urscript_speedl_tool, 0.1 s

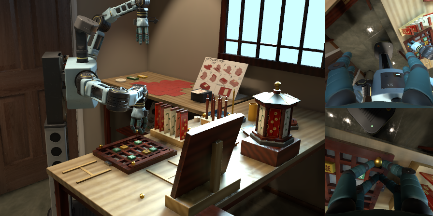R -112 697 1781, 0 100 1, 50 -1 86, 13, tips 19 -16 130, 19 13 130, -19 6 131, -19 -6 131. L -113 262 2104, 0 100 0, 19 0 -98, 112, tips 19 66 131, 19 -66 131, -19 -66 131, -19 66 131. Base. Camera 765, 0 30 95, 100 -2 0

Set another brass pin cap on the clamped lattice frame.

speedl(in_tool([-0.004, -0.007, 0.007, 0.00, 0.00, 0.00]), a=5) # right
rq_move(255) # right
set_thumb([0.000, 0.000, 0.000]) # right
set_index([0.000, 0.000, 0.000]) # right
set_middle([0.000, 0.000, 0.000]) # right
set_ring([0.000, 0.000, 0.000]) # right
speedl(in_tool([0.000, 0.000, 0.000, 0.00, 0.00, 0.00]), a=5) # left
rq_move(0) # left
set_thumb([0.000, 0.000, 0.000]) # left
set_index([0.000, 0.000, 0.000]) # left
set_middle([0.000, 0.000, 0.000]) # left
set_ring([0.000, 0.000, 0.000]) # left
set_base([0.000, 0.000, 0.00])
